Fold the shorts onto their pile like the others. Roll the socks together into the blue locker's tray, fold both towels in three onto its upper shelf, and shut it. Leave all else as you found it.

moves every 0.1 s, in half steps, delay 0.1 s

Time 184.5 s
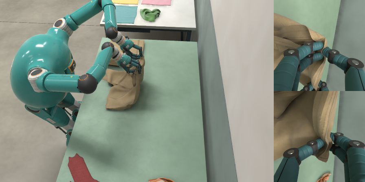C549 R490771520567574494574433494000t500502640i512516645m488515646e432721451 L494765548567574495574433494000t500513643i512499644m488500642e439712624

B502484500
B502480500
B502476500
B502472500
B503468500
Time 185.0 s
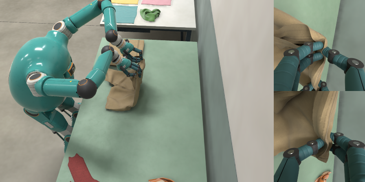C549 R490771509567574494574433494000t500502640i512516645m488515646e432721439 L494765537567574495574433494000t500513643i512499644m488500642e439712613

B503466500
B503465500
B504464500
B504464500
B503464500
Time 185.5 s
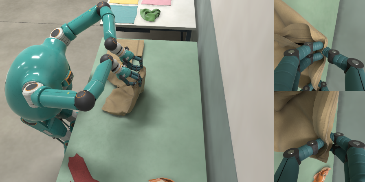C549 R490771491567574494574433494000t500502640i512516645m488515646e433721420 L494765519567574495574433494000t500513643i512499644m488500642e440712593

B503466499
B503469499
B503473500
B502477500
B501481500
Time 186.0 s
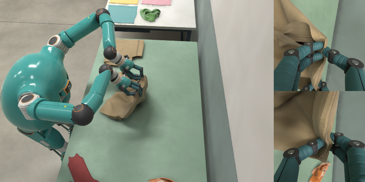C549 R491771472567574494574433494000t500502640i512516645m488515646e433721403 L495765500567574495574433494000t500513643i512499644m488500642e440712577

B501486500
B501492500
B501497500
hold
hold
